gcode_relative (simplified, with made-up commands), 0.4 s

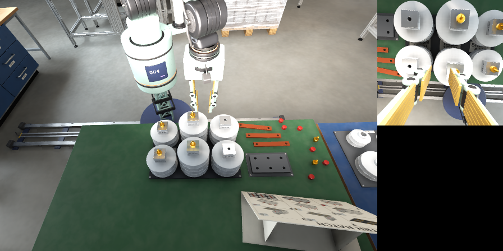R 619 108 280, 1 0 -100, -41 -91 0, 42. Base. Camera 1078 -78 852, -56 14 -82, 32 94 -6

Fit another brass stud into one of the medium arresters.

G91 G1 X52.9 Y77.8 Z-29.0 A0.2 B0.1 C0.6 S41.8
